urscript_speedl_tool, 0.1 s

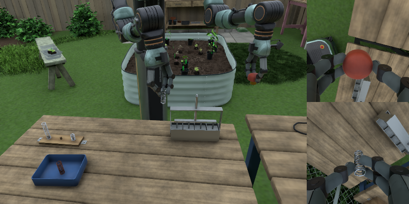R 16 333 644, 14 98 -16, 74 0 67, 8, tips 0 -13 145, 12 11 146, -12 14 147. L 385 349 771, 0 100 0, 5 0 -100, 38, tips 0 29 146, 12 -26 146, -12 -26 146. Base. Camera 618, -2 50 86, 100 4 0

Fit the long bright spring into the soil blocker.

speedl(in_tool([0.000, 0.000, 0.000, 0.00, 0.00, 0.00]), a=5) # right
rq_move(255) # right
set_thumb([0.000, 0.000, 0.000]) # right
set_index([0.000, 0.000, 0.000]) # right
set_middle([0.000, 0.000, 0.000]) # right
speedl(in_tool([0.000, 0.000, 0.000, 0.00, 0.00, 0.00]), a=5) # left
rq_move(208) # left
set_thumb([0.000, 0.000, 0.000]) # left
set_index([0.000, 0.000, 0.000]) # left
set_middle([0.000, 0.000, 0.000]) # left
set_base([-0.128, 0.229, 0.25])
